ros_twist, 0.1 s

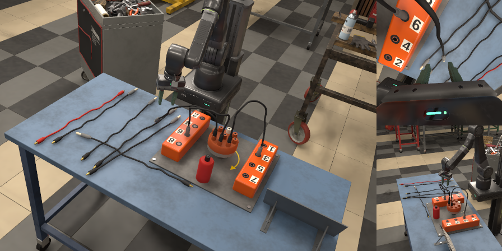R 447 -26 148, 2 -7 -100, 63 -77 7, 44. Base. Camera 1569 529 1028, -73 -29 -62, -46 88 14

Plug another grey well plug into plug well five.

twist: {linear: {x: -0.005, y: -0.104, z: -0.161}, angular: {x: 0.13, y: 0.18, z: 0.41}}
gripper: {position: 0.044}
cmd_vel: {linear: {x: 0.000, y: 0.000}, angular: {z: 0.00}}
